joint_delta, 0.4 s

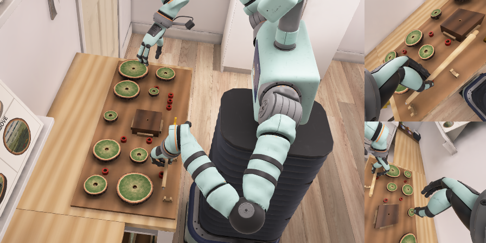R joints 133 50 -102 107 -87 47 -158, 452 32 332, 0 0 -100, 64 77 0, 38, tips 13 14 104, 20 64 106, 5 65 105. L joints 22 70 -25 132 87 -89 81, 362 244 78, -33 -18 -93, -94 9 32, 8, tips 13 -28 104, 17 -48 106, 3 -48 105. Torso joints 242. Base. Camera 347 1019 1083, -2 -69 -72, -99 -8 10

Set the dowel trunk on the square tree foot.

R500500500500500500500501t500500500i500500500m500500500 L492436554449574593421492t501491497i500507498m500502499 B500500500
